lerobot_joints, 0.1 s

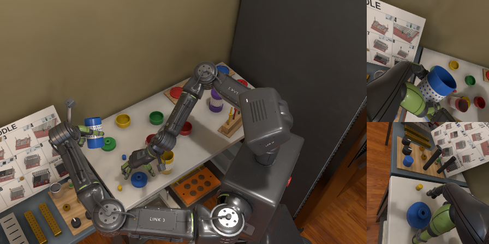R joints 97 16 -120 105 46 -46 81, 461 37 891, -1 1 -100, 84 54 0, 95, tips 15 -9 124, 24 101 126, 6 102 125, -10 40 66, -21 39 59. L joints 94 31 -79 61 109 -73 54, 606 94 1119, -37 -69 -63, -87 1 50, 51, tips 17 -12 125, 25 -77 125, 8 -78 125, -10 -43 56, -22 -42 51. Torso joints 442. Base. Camera -28 694 2148, 28 -60 -75, -88 -48 5
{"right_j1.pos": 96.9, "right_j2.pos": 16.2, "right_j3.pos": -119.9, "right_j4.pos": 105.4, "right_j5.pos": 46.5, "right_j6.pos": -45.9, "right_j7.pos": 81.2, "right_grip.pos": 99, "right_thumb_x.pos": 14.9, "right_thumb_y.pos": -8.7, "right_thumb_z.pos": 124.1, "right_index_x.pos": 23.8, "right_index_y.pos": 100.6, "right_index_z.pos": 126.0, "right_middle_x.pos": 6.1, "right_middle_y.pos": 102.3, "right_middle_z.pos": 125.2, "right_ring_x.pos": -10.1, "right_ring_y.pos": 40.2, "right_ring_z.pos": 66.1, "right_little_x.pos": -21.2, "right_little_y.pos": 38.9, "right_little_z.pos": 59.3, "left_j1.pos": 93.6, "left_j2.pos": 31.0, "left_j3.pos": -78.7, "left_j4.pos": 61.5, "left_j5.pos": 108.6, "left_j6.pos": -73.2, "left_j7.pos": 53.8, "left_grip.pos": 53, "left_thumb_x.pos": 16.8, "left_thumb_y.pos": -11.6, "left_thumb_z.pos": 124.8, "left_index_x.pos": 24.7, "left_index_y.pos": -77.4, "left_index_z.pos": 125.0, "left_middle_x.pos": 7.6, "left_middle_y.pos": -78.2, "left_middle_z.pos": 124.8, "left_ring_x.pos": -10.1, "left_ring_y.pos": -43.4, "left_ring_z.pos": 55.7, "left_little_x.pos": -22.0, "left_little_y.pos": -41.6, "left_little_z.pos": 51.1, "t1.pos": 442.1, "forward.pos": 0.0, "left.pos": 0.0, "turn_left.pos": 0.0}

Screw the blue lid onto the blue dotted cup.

{"right_j1.pos": 96.4, "right_j2.pos": 16.0, "right_j3.pos": -119.9, "right_j4.pos": 104.8, "right_j5.pos": 46.2, "right_j6.pos": -45.7, "right_j7.pos": 81.2, "right_grip.pos": 93, "right_thumb_x.pos": 14.9, "right_thumb_y.pos": -3.7, "right_thumb_z.pos": 124.1, "right_index_x.pos": 23.8, "right_index_y.pos": 99.6, "right_index_z.pos": 125.0, "right_middle_x.pos": 6.0, "right_middle_y.pos": 97.3, "right_middle_z.pos": 125.2, "right_ring_x.pos": -10.2, "right_ring_y.pos": 40.1, "right_ring_z.pos": 66.1, "right_little_x.pos": -20.8, "right_little_y.pos": 38.9, "right_little_z.pos": 59.4, "left_j1.pos": 93.6, "left_j2.pos": 31.0, "left_j3.pos": -78.7, "left_j4.pos": 61.4, "left_j5.pos": 108.6, "left_j6.pos": -73.2, "left_j7.pos": 53.8, "left_grip.pos": 38, "left_thumb_x.pos": 21.7, "left_thumb_y.pos": -71.6, "left_thumb_z.pos": 96.8, "left_index_x.pos": 20.5, "left_index_y.pos": -44.4, "left_index_z.pos": 114.1, "left_middle_x.pos": 5.3, "left_middle_y.pos": -46.8, "left_middle_z.pos": 112.7, "left_ring_x.pos": -10.3, "left_ring_y.pos": -43.7, "left_ring_z.pos": 55.5, "left_little_x.pos": -21.6, "left_little_y.pos": -41.6, "left_little_z.pos": 51.1, "t1.pos": 442.1, "forward.pos": 0.0, "left.pos": 0.0, "turn_left.pos": 0.0}
